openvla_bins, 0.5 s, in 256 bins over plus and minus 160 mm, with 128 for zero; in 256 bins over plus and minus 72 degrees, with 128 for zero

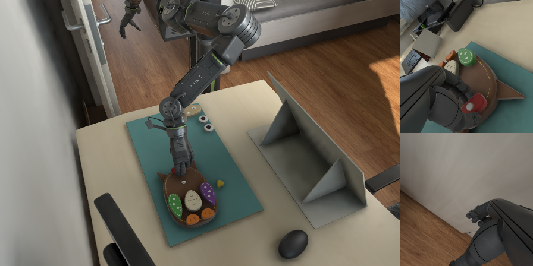R -387 -568 1709, 26 59 77, -90 44 -3, 81, tips 13 -10 103, 18 89 104, 3 90 105, -11 90 102, -24 88 86. L -67 113 949, 0 68 74, -27 -71 65, 19, tips 13 -22 104, 20 -54 105, 6 -53 105, -8 -35 50, -18 -35 45. Base. Camera 1571, 0 -67 -74

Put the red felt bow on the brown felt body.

128 128 128 128 128 128 255 128 128 128 128 128 128 128 128 128 128 128 128 128 128 128 128 128 128 128 128 128 73 127 142 131 129 121 130 128 122 130 128 128 129 128 128 128 128 128 128
